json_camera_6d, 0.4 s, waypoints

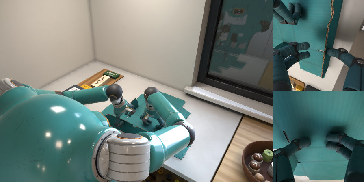R 90 187 1226, 8 73 67, -84 -32 44, 31, tips 0 -25 129, 12 24 129, -12 23 131. L -57 148 1176, 17 61 77, -52 72 -46, 37, tips 0 27 129, 12 -27 130, -12 -26 130. Base. Camera 847, 1 -83 -56
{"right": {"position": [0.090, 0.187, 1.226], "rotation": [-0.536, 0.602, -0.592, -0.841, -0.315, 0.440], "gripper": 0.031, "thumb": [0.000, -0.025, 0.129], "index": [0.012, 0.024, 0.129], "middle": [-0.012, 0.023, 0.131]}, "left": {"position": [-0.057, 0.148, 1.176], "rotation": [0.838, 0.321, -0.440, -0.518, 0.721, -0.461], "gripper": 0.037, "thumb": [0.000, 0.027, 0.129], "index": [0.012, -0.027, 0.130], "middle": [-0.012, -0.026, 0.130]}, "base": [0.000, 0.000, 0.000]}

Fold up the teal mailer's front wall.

{"right": {"position": [0.089, 0.201, 1.233], "rotation": [-0.535, 0.601, -0.594, -0.840, -0.304, 0.450], "gripper": 0.043, "thumb": [0.000, -0.027, 0.131], "index": [0.012, 0.042, 0.139], "middle": [-0.012, 0.024, 0.131]}, "left": {"position": [-0.041, 0.148, 1.208], "rotation": [0.840, 0.320, -0.439, -0.516, 0.722, -0.461], "gripper": 0.032, "thumb": [0.000, 0.023, 0.127], "index": [0.012, -0.027, 0.130], "middle": [-0.012, -0.027, 0.130]}, "base": [0.000, 0.000, 0.000]}
